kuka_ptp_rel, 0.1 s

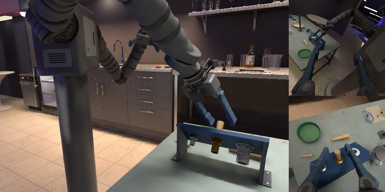R joints -59 125 29 113 -131 30 23, 579 -319 136, 53 18 -83, 65 -71 27, 58. L joints 20 34 4 135 -100 102 -46, 343 105 379, -3 -96 -27, -98 -3 22, 124. Camera 343 -925 360, -1 97 -22, 100 0 -2

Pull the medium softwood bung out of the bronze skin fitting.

R: PTP_REL {A1 0.03, A2 0.31, A3 -0.25, A4 -0.16, A5 -0.09, A6 -0.30, A7 0.46}
